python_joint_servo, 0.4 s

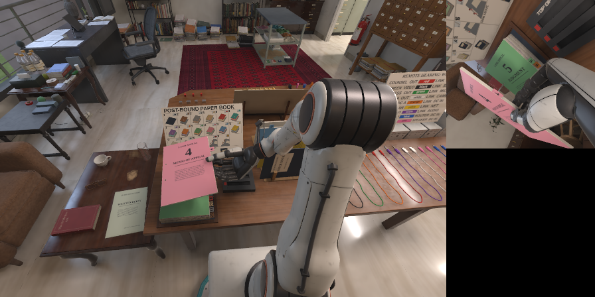R joints 14 22 123 37 83 6, 501 165 208, -6 100 7, 9 8 -99, 1, tips 21 54 177, 29 76 178, 5 75 176, -17 72 172, -39 75 155. Torso joints 504. Base. Camera 20 150 802, 68 -5 -73, -8 -100 0
arm.servo_j([0.237, 0.381, 2.155, 0.640, 1.453, 0.096])
arm.gripper.move(0.001)
arm.move_thumb(0.021, 0.054, 0.177)
arm.move_index(0.029, 0.076, 0.178)
arm.move_middle(0.005, 0.075, 0.176)
arm.move_ring(-0.017, 0.072, 0.172)
arm.move_little(-0.039, 0.075, 0.155)
torso.move(0.504)
base.move(0.000, 0.000, 0.000)

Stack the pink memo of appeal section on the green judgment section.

arm.servo_j([0.195, 0.573, 2.207, 0.892, 1.332, -0.082])
arm.gripper.move(0.000)
arm.move_thumb(0.023, 0.083, 0.165)
arm.move_index(0.028, 0.060, 0.172)
arm.move_middle(0.006, 0.071, 0.175)
arm.move_ring(-0.017, 0.069, 0.171)
